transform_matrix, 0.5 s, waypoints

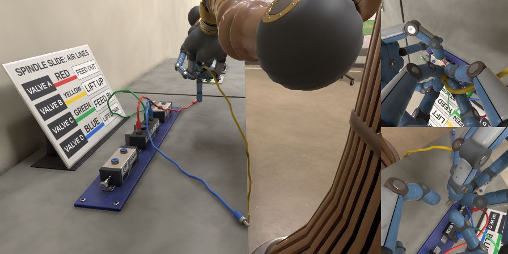R 480 -81 201, -13 76 -64, 98 17 0, 27, tips 0 -23 163, 138 0 164, 0 24 162, -144 0 159. L 475 -56 229, 21 -61 -77, -78 36 -51, 7, tips 0 13 178, 13 -3 178, -4 -13 178, -13 1 178. Base. Camera 359 855 414, 15 -91 -38, -99 -16 0
right matrix: -0.110 0.985 -0.134 0.480 0.630 0.173 0.757 -0.081 0.769 -0.001 -0.640 0.201; gripper: 0.027; thumb: 0.000 -0.023 0.163; index: 0.138 0.000 0.164; middle: 0.000 0.024 0.162; ring: -0.144 0.000 0.159
left matrix: -0.587 -0.781 0.215 0.475 -0.707 0.364 -0.607 -0.056 0.395 -0.508 -0.765 0.229; gripper: 0.007; thumb: 0.000 0.013 0.178; index: 0.013 -0.003 0.178; middle: -0.004 -0.013 0.178; ring: -0.013 0.001 0.178
base: 0.000 0.000 0.000

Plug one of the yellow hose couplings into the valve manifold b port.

right matrix: -0.122 0.987 -0.101 0.508 0.625 0.156 0.765 -0.172 0.771 0.030 -0.636 0.231; gripper: 0.028; index: 0.147 0.000 0.156; ring: -0.147 0.000 0.156
left matrix: -0.598 -0.779 0.187 0.490 -0.729 0.432 -0.531 -0.044 0.333 -0.454 -0.826 0.221; gripper: 0.000; thumb: 0.000 -0.017 0.155; index: -0.030 0.000 0.140; middle: 0.001 0.029 0.142; ring: 0.029 0.000 0.141
